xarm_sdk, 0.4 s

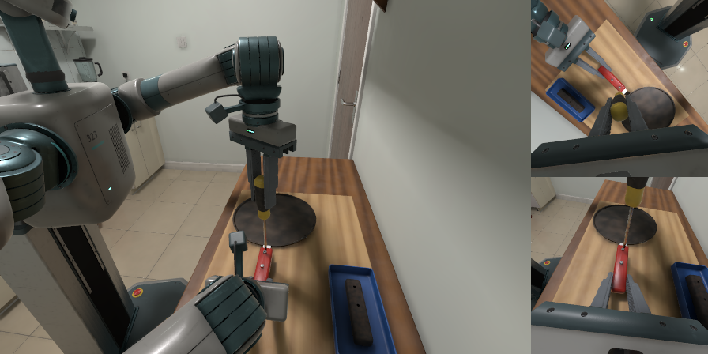R 474 -276 50, 18 68 -71, 96 -26 0, 30. L 495 -196 215, 0 0 -100, -63 77 0, 29. Base. Camera 455 -623 505, 9 87 -49, 99 -12 -2
right.set_servo_cartesian([473.7, -276.1, 49.6, -179.8, -44.9, 74.6])
right.set_gripper_position(196)
left.set_servo_cartesian([495.2, -196.2, 214.5, -179.9, 0.1, -140.7])
left.set_gripper_position(190)
base.move(0.0, 0.0, 0.0)

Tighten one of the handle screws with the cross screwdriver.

right.set_servo_cartesian([473.8, -276.0, 49.5, -179.8, -44.9, 74.5])
right.set_gripper_position(128)
left.set_servo_cartesian([496.5, -197.3, 214.9, -179.9, 0.2, -83.0])
left.set_gripper_position(1)
base.move(-0.1, -0.1, 0.0)
